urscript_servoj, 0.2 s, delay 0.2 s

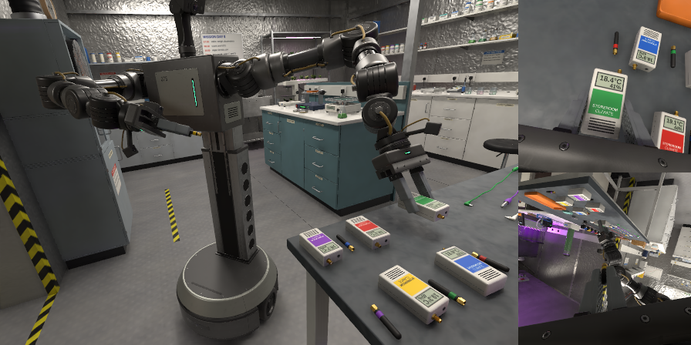R joints 91 -6 -98 80 -7 19 -120, 448 303 1114, -25 93 -26, -83 -35 -44, 7. L joints 42 107 -69 97 -39 -18 136, 332 807 951, 35 47 -81, 80 -60 0, 44. Torso joints 734. Camera 897 736 1223, -82 -45 -35, -45 89 -7
servoj([1.5848, -0.0984, -1.7145, 1.3949, -0.1239, 0.3371, -2.1010]) # right
rq_move(238) # right
servoj([0.7375, 1.8624, -1.1975, 1.6944, -0.6865, -0.3055, 2.3783]) # left
rq_move(152) # left
set_torso([0.734])

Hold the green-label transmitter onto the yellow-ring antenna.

servoj([1.5850, -0.0981, -1.7145, 1.3960, -0.1240, 0.3361, -2.1009]) # right
rq_move(255) # right
servoj([0.7649, 1.9579, -1.2768, 1.8488, -0.4702, -0.2549, 2.1492]) # left
rq_move(175) # left
